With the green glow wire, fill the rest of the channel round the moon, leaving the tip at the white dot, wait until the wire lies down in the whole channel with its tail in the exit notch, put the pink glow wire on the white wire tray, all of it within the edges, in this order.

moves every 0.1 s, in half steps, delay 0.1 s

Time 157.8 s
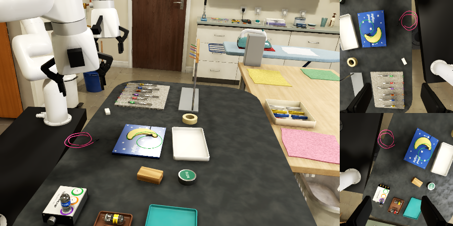C526 R448572423507599514595489530089e361537353 L446573520509599488402510515089e353535583

hold
R504502495503510496500 L504508491498492496500
R510506486505524493500 L510522477496478493500
R514510479509534491500 L514536466494468489500
R516512478511536490500 L516538462494466488500
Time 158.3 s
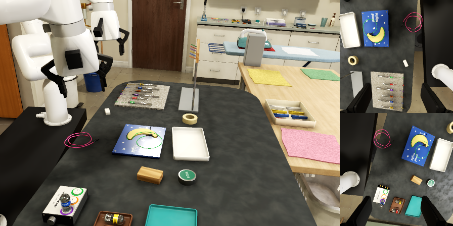C526 R449573421512598515597485520089e359538352 L447575517513598488401513506089e352535582

R517510480512536489500 L517538464493466486500
R516510478512538489500 L516538462492466484500
R517510477515538490500 L516538462490466485500
R516512478515536490500 L517538464488466486500
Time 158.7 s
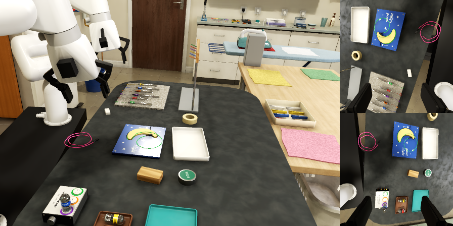C526 R453575417522596519597479493089e351542352 L450583510524596488404522483089e349535579

R517510477517536489500 L517538464488466486500
R516510478516536492500 L516540462488466486500
R516510478518536491500 L516538462485466485500
R516510478518534491500 L516538462484468486500
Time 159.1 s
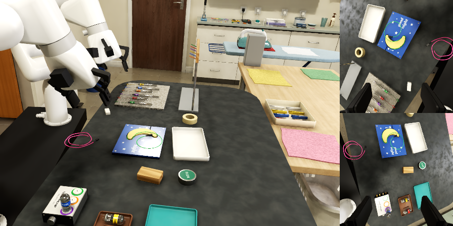C526 R456577413533592522591475467089e344546352 L454590503535593487413528459089e347535576

R516512478520534492500 L517538464484468486500
R518510479520534492500 L519536463484468486500
R516510478523534492500 L516538462482468487500
R516510478523532492500 L516538462481470485500
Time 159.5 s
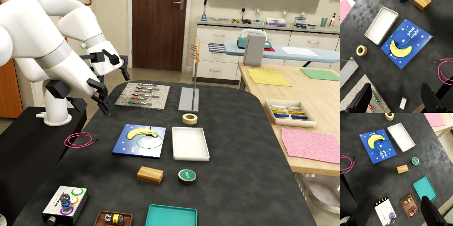C526 R459579409543586526579477444089e337550354 L457597496546588487427529439089e347533570

R516510478525532492500 L516538462481470485500
R517510477523532492500 L516538462479470486500
R516510478526532493500 L516538462477470487500
R517510477526530493500e478518509 L517540464477472487500
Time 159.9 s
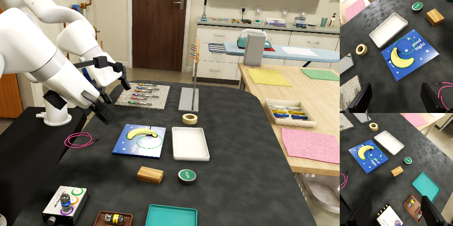C526 R463581404553580528564484425089e331553357 L461604488557581486444525421089e348531561

R516510478528528492500 L518536461477474487500
R516510478529528494500 L516536462477474487500
R511510483522522495500 L515538460475474486500
R506504490512512496500 L515536460475474486500
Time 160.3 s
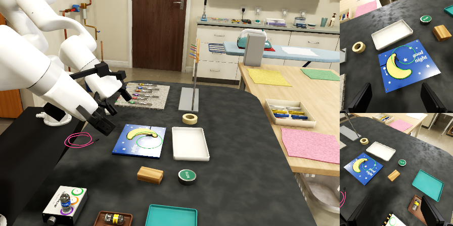C526 R466583400562572532546499411089e326557360 L465613480567573486464515408089e351530544

L515536460473476487500
L516536462473476487500
L512532471479482491500
L506518486
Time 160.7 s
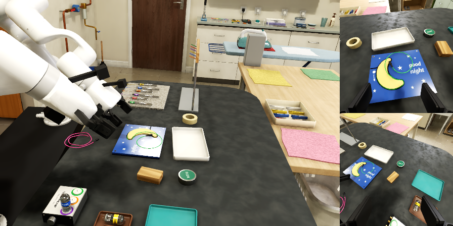C526 R466583400564570531545500410089e325557360 L468619473574566486479503402089e349535529

L504504498496498497500
hold
L499500498
L505502497500498500478
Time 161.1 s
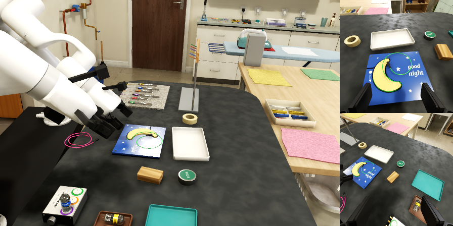C526 R466583400564570532545500411089e325557360 L468620472575564485481500402089e348538523

L524510485499492498500
L544516472500484496460
L556522464500480496470
L556522464500478496467
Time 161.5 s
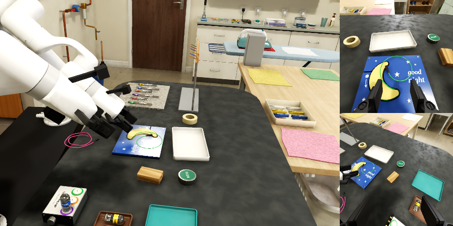C526 R466583400564570532545500411089e325557360 L474622469577563491488501401045e350540517

L558522465499478494500
L554524465499480494474
L546524471499484494500
L535524477500488496500
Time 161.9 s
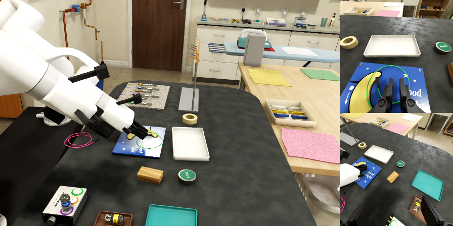C526 R466583400564570531545500411089e325557360 L486628462580560503503500400010e358550501

L518524484
L509522486499498498500
L503514485
L505504470e512504494
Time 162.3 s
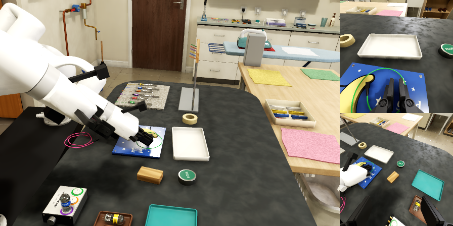C526 R466583400564570532545500411089e325557360 L489632459581559505506500400010e360554497

L511500465
L515500463
L515500460
L514500461
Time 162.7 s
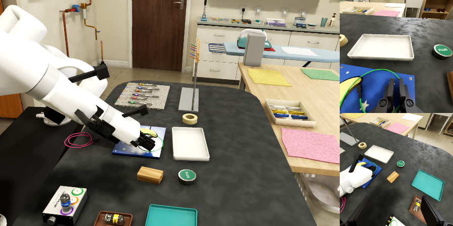C526 R466583400564570532545500411089e325557360 L491632452581559505506500400010e363555496

L515500465
L512498471
L506494490499500503500
L497488511499500507504
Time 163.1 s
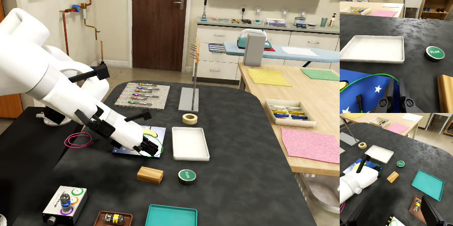C526 R466583400564570532545500411089e325557360 L493632446581559505506500400010e366557494

L492478524498500517500
L490472528499500528504
L485478532498498535500
L480492535498498539505
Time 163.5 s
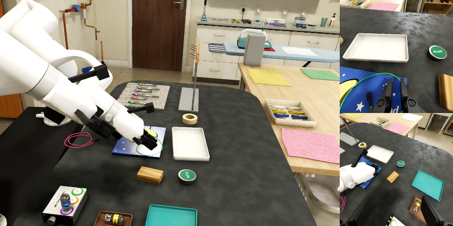C526 R466583400564570532545500411089e325558360 L492627452570571505507500400015e373544504

L474500532496500540500
L476498535496500540505
L474500536496498540500
L475500534496498540504
